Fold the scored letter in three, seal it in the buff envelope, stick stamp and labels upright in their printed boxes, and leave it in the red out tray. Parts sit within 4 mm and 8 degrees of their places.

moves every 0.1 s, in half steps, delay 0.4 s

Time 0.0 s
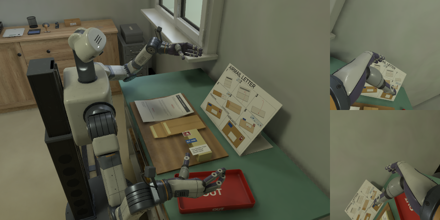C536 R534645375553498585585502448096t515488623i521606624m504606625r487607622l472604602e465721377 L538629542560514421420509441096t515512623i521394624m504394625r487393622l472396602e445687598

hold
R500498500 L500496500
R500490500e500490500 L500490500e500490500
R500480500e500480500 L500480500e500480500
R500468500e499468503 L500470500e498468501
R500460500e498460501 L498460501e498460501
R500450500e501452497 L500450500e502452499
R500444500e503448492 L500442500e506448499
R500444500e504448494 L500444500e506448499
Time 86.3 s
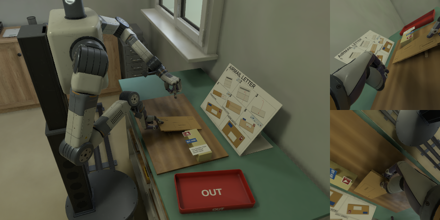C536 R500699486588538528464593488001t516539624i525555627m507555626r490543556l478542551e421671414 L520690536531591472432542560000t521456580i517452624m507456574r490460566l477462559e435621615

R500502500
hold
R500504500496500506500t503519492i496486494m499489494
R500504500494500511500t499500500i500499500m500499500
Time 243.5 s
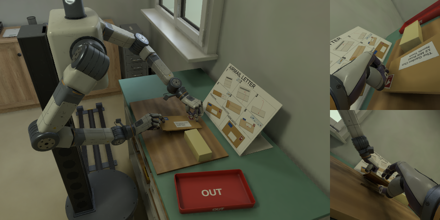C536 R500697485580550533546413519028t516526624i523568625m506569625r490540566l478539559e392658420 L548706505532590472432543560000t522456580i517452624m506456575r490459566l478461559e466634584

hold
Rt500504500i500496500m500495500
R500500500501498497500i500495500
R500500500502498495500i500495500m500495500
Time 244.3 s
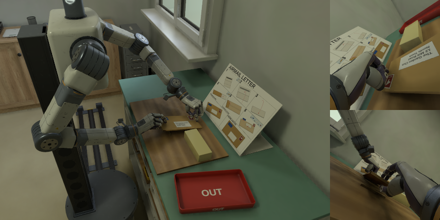C536 R501697485581549534545413519019t515530624i523564625m506564625r490540566l478539560e394660419 L548706505532590472432543560000t522456580i517452624m506456575r490459566l478461559e466634584

Rt500503501i500495500m500495500
R500498500502500495500t500503501i500495500m500495500 L500494500
R502498499502500495500t500504500i500494500m500495500 L498480501
R502492499504500494500t500508498i499496499m500497499 L491466515
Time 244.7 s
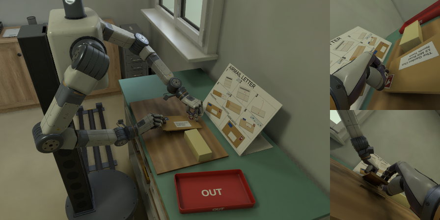C536 R501697485582546534543411518011t515532624i523559626m506559625r490540566l478539560e394660419 L548706505532590472432543560000t522456580i517452624m506456575r490459566l478461559e466634584

R503482501503500492500t502523491i498490495m499491494r500500498l501500498 L477460536
R503470503503500488500t505536482i496484491m499485490r500500497 L462464558
R503466503504500485500t506539479i496481490m499482489l501500497 L453468566
R508460503507500482500r500500497 L447470569
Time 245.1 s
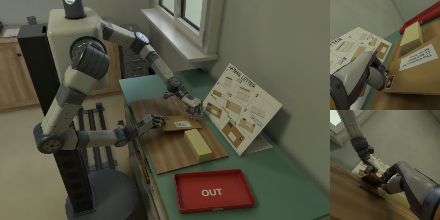C536 R502696485584542535539409516005t515534625i524554626m506554626r490540566l478539560e395661419 L548703506532590472432543560000t522456580i517453624m506456575r490459566l478461559e467630586

R512454503510500478500i496479490m500481489r500500497l501500498e530514483 L443474564
R516448506512500473500t505535481l500500498e544520476 L439474561
R518446505511500471500i497477489r500500497l500500498e551522476 L437476560
R513458505509500476500e541516484 L436478558
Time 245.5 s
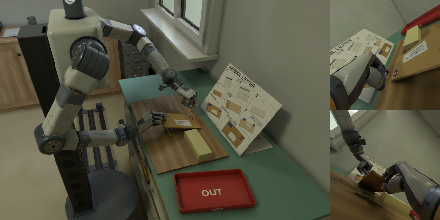C536 R502691486587534536532406514001t515538624i522555625m504554625r490540563l479539557e396661419 L540697516532590472432543560000t522456580i517453624m506456575r490459566l478461559e462625596

R507478501i495478489r500501497l500501498e522508490 L438482553
L450486541
R500500500 L469490524
Ri494480490m497480487r500501498l500501498 L487496510
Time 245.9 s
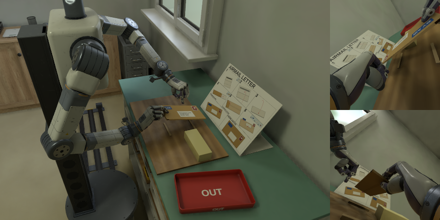C536 R506680487591516538514401506001t516538623i524555626m507554626r490540560l479540555e403665415 L528692529532590472432543560000t522456580i517453624m506456575r490459566l478461559e449620608

L499500503
hold
Ri495479489r500501499l500501499
hold
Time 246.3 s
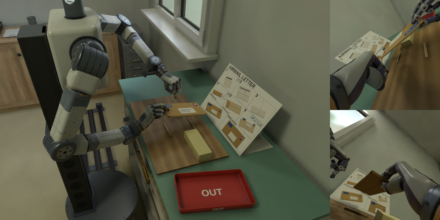C536 R506678487592512538511401505001t516538623i525554626m507555626r490541558l478540553e406666414 L519689536532590472432543560000t522456580i517453624m506456575r490459566l478461559e438617615

R501498493
R513498455500504500500e514494457
R526496410501506502500e516484432
R534496383501508502500e504478433
R535494380499508503500e494474446
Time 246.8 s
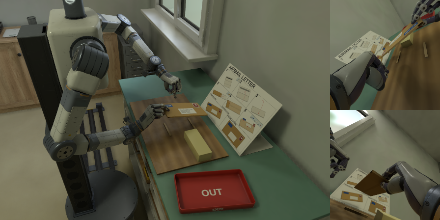C536 R506678487592512538511401505001t515538623i523555626m506554625r490542556l478542551e406666414 L520689536532590472432543560000t522456580i517453624m506456575r490459566l478461559e438617616

R534494383498510501500
R534494383498510501500
R532500383501510502500
R533504385499512503500 L500500500
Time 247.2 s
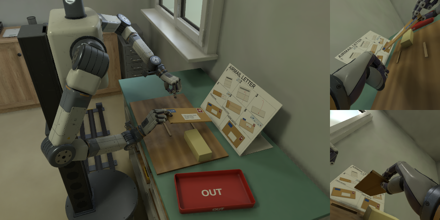C536 R510678473593513535512401505001t515538623i523555626m506554625r490542556l478542551e408663404 L520689536532590472432543560000t522456580i517453624m506456575r490459566l478461559e438617616

R531508395499512503500
R528510405499512503500
R526512410499512503500
R526516410499512503500
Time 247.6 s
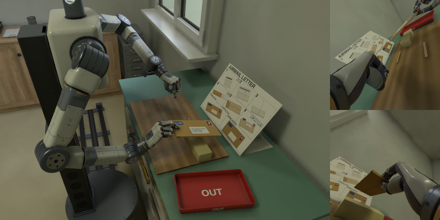C536 R517677449594515530514401505001t515538623i523555626m506554625r490542556l478542551e408658394 L520689536532590472432543560000t522456580i517453624m506456575r490459566l478461559e438617616

R524518411499512503500
R524518411499512503500
R525518413498514501500t505534482m498479487r499501500e521496482
R525518413498514501500e523498483
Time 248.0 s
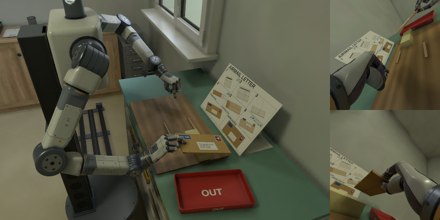C536 R523679429596517522516401504001t515538623i523555626m506554625r490542556l478542551e409655388 L519689536532590472432543560000t522456580i517453624m506456575r490459566l478461559e438617616

R525518417499512503500
R524516424499510503500
R517510449499508503500
R508506473
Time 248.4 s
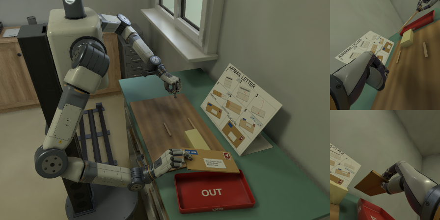C536 R529683409597518513518402504001t515538623i523555625m506554625r490543556l478542551e414653383 L519689536532590472432543560000t522456580i517453624m506456575r490459566l478461559e438617616

R501502493
R499500498
hold
hold
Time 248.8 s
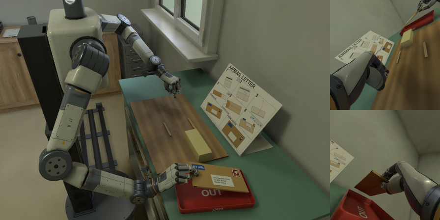C536 R533685396598520508520402503001t515538623i523555625m506554625r490543556l478542551e417653381 L520689536532591472432543560000t522456580i517453624m506456575r490459566l478461559e438617616

R511500500500500509500
R522502501499500518500
R529502501500500520500
R526504500500500520500
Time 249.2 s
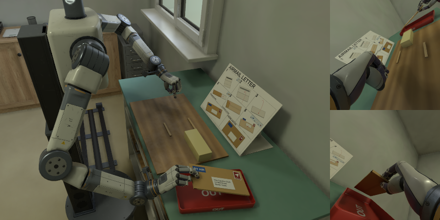C536 R533686395598520507520402503001t515538623i523555625m506554625r490543556l478542551e417653381 L519689536532590472432543560000t522456580i517453624m506456575r490459566l478461559e438617616

R518506501
R512510502499500507500
R507514501
R504514500
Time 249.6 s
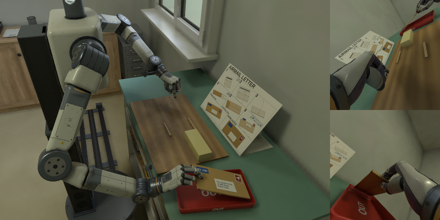C536 R537686395595530507530405503001t515538623i523555625m506554625r490543556l478542551e417652380 L519689536532590472432543560000t522456580i517453624m506456575r490459566l478461559e438617616

R503510501
hold
hold
Rt504533483m498479486
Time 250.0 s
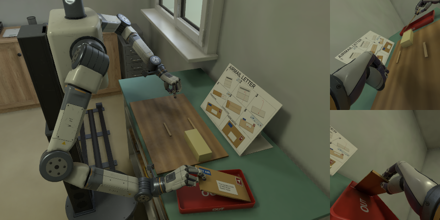C536 R539689395594535507534406504001t515538623i523555625m506554625r490543556l478542551e418652380 L519689536532590472432543560000t522456580i517453624m506456575r490459566l478461559e438617616

hold
R502502499501500506500t502518493i498489496m499489494
R502504499501502517500t501500500i500500501m501500500
R502508499500502526500t500498500i500502500m500502500
R500512500500500530500t500497500i500504500m500504500
R500516500499500529500t500495499i500510500m500508499r500499502l500499501
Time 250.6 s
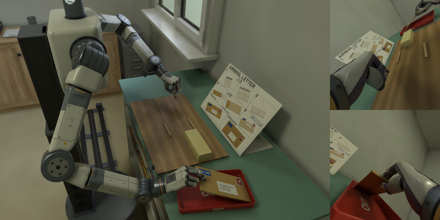C536 R539690395594535507534406504001t515538623i523554625m506554625r490543556l478542551e419653380 L520689536532590472432543560000t522456580i517453624m506456575r490459566l478461559e438617616

R497520499499500529500t500495500i500507499m500507500r500500504l501497503
R493526499498500525500i500503499m500504500r500499504l501498506
R488526498498500525500r500498506l501499504
R487526499499500522500m500499500r500498505l500500502
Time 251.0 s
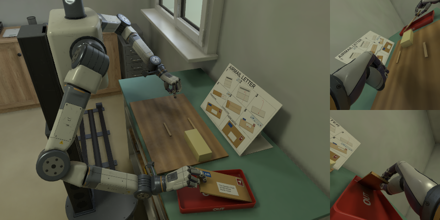C536 R539692395586550507550414504008t515534624i523558626m506558626r490543556l478542551e415650379 L519689536532590472432543560000t522456580i517453624m506456575r490459566l478461559e438617616

R484524498498500520500r500499504l500500502
R484522498498500520500
R484520498498500520500t500501500r500500502
R487518499499500522500l501500502
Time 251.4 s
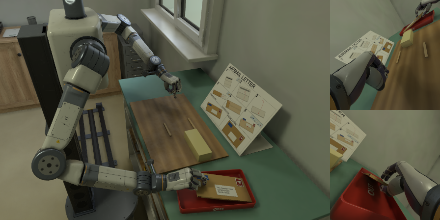C536 R538697395577563506563422504018t515530624i523563625m507563625r490542561l478540556e413650379 L520689536532590472432543560000t522456580i517453624m506456575r490459566l478461559e438617616

R488520498498500525500
R491518500499500527500
R493518499498500529500
R496516500498500531500t500502500m500499500
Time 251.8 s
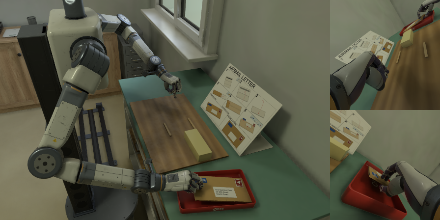C536 R535702395568574505573432505018t515530624i523562625m507562625r490540565l478540557e410650381 L520689536532590472432543560000t522456580i517453624m506456575r490459566l478461559e438617616

R496514500498500531500t500506499i500498500m500497499r500500498l500500499e507538547
R497510499498500531500t500501500i501500500m500499500r501500500l500499501e517532539
R497506499497500532500m500501500
R497502499499500527500t500497501i500501500r500500501
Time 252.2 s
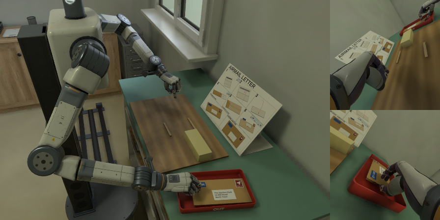C536 R532706394553585504584447506017t515530624i523562625m507562625r490540566l479540559e408653387 L519689536532590472432543560000t522456580i517453624m506456575r490459566l478461559e438617616

R497502499t500497501
R499502498500500504500t500496501
hold
Rt499496501
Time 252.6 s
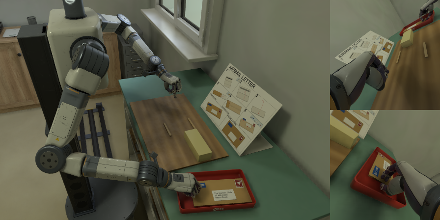C536 R531708394534594503594466507012t515534624i524562625m507561625r491540566l479539559e411660394 L519689536532590472432543560000t522456580i517453624m506456575r490459566l478461559e438617616

R500500500t499495501
R500486500
R497470499499500498500t499495501
R497456499t499499500
R496454500500500496500t500502500
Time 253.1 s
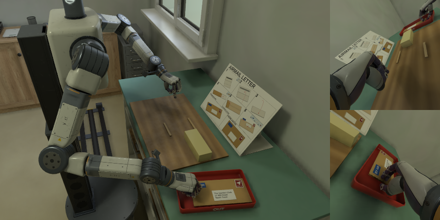C536 R530709394528596503596472507014t516533624i524562625m507562625r490540566l479539560e413660394 L519689536532590472432543560000t522456580i517453624m506456575r490459566l478461559e438617616

R491442500501500487500
R480434498502500480500
R468426497501500478500
R459426496501500478500
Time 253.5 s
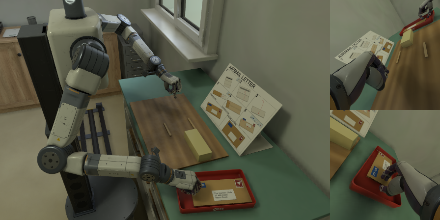C536 R530704394528596502596471507018t515529625i524562625m507562625r490540566l479539560e411660394 L520689536532590472432543560000t522456580i517453624m506456575r490459566l478461559e438617616

R456430495502500480500
R456440495502500484500e440452493
R471458498502500488500e459464496
R484478498e478480499
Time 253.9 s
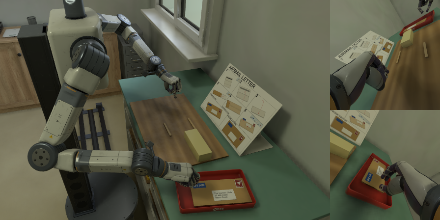C536 R527691394539592503592461506016t515531625i524562625m507562625r490540566l479539560e404655393 L520689536532590472432543560000t522456580i517453624m506456575r490459566l478461559e438617616

Re493492499
hold
hold
hold
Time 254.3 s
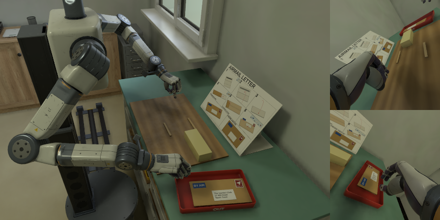C536 R519679393549587503587451506016t515531625i524562625m507562625r490540566l479539560e393646392 L519689536532590472432543560000t522456580i517453624m506456575r490459566l478461559e438617616

hold
hold
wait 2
R494488501t500490499i500511500m500511500
R487478499t500478499i500523500m500523500
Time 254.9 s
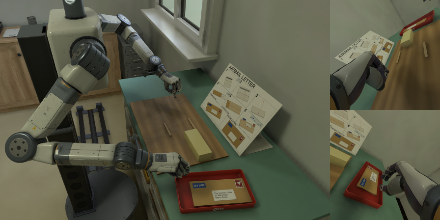C536 R518678393550587504586450506016t515531625i524562625m507562625r490540566l479539560e392645392 L519689536532590472432543560000t522456580i517453624m506456575r490459566l478461559e438617616

R482470499t500476500i500524500m500524500
R482472499
R482472499
R484474498
R488482498
hold
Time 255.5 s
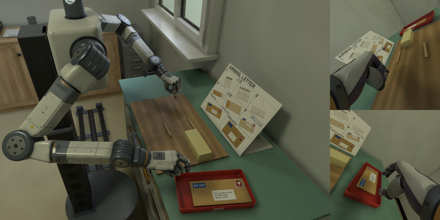C536 R516674393550587504586450506059t515510624i524585625m507584625r490540566l479539560e389642391 L519689536532590472432543560000t522456580i517453624m506456575r490459566l478461559e438617616

hold
hold
hold
hold
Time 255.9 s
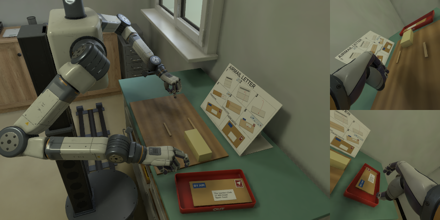C536 R513670392550587504586450506067t515506625i524588625m507588625r490540566l479539560e387640391 L519689536532590472432543560000t522456580i517453624m506456575r490459566l478461559e438617616

hold
hold
hold
hold
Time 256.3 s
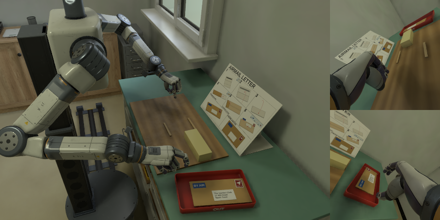C536 R513670392550587504586450506067t515505625i524588625m507588625r490540566l479539560e387639391 L520689536532590472432543560000t522456580i517453624m506456575r490459566l478461559e438617616

hold
hold
hold
hold
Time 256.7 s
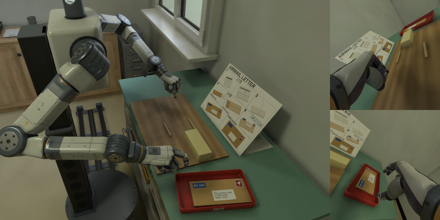C536 R513670392550587504586450506067t515505625i524588625m507588625r490540566l479539560e387639391 L520689536532590472432543560000t522456580i517453624m506456575r490459566l478461559e438617616

done
